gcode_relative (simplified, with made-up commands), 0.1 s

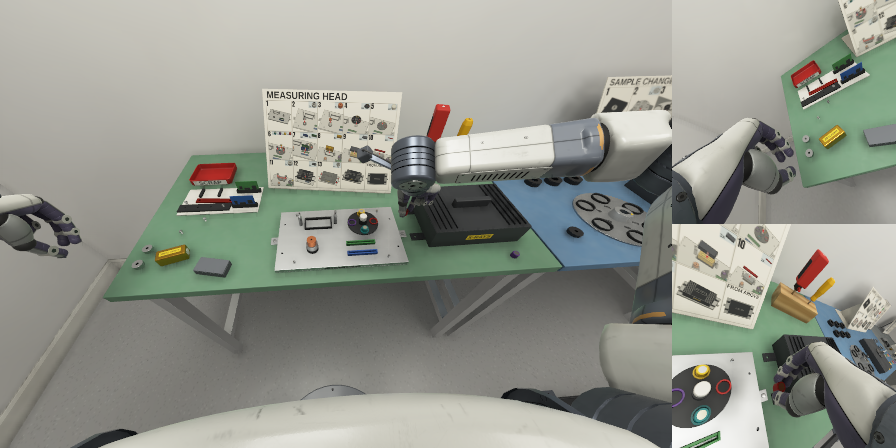R 517 -215 101, -1 -1 -100, 75 -66 0, 10, tips 14 33 125, 24 57 126, 6 59 125, -10 42 59, -21 40 54. L 395 455 188, 0 1 -100, -98 -21 0, 12, tips 15 -33 124, 24 -61 126, 6 -61 125, -10 -40 66, -22 -39 60. Base. Head -5 49. Camera 128 -6 509, 65 -5 -76, -8 -100 0

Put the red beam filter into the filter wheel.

T1 G91 G1 X8.4 Y19.4 Z-3.1 A-0.1 B0.2 C3.3 S0.0
T2 G91 G1 X0.0 Y0.0 Z0.0 A0.0 B0.0 C0.0 S12.8
